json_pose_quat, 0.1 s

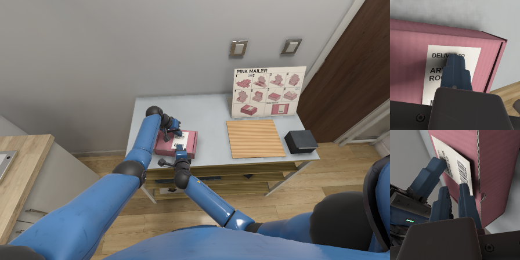R 526 10 110, 88 3 -48, -48 13 -87, 13. L 631 -1 87, 6 -45 -89, -24 -87 43, 0. Base. Head -8 56. Camera 100 -10 887, 56 -8 -82, -14 -99 0
{"right": {"position": [0.526, 0.010, 0.110], "rotation": [0.392, -0.573, 0.641, -0.327], "gripper": 0.013}, "left": {"position": [0.631, -0.001, 0.087], "rotation": [0.227, 0.966, -0.109, 0.057], "gripper": 0.000}, "base": [0.000, 0.000, 0.000], "head": [-0.141, 0.970]}

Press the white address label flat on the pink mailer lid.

{"right": {"position": [0.508, -0.002, 0.123]}, "left": {"position": [0.623, 0.001, 0.091]}}
